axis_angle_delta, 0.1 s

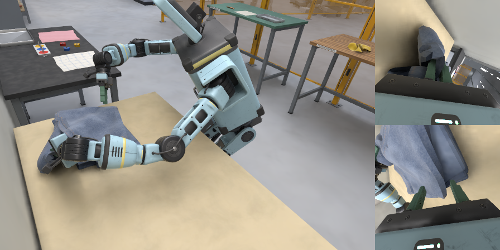R 570 13 106, 2 64 -77, -2 -77 -64, 60. L 722 352 94, 56 -63 -54, 36 -40 84, 10. Base. Camera 411 1120 750, -19 -79 -59, -98 19 6

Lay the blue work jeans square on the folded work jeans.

right position: 0.0 0.1 -0.2; rotation: -0.77 0.27 -0.58 0.1
left position: 0.0 0.1 0.0; rotation: 0.68 -0.57 0.46 0.2; gripper: 0.0
base: 0.0 0.0 0.0
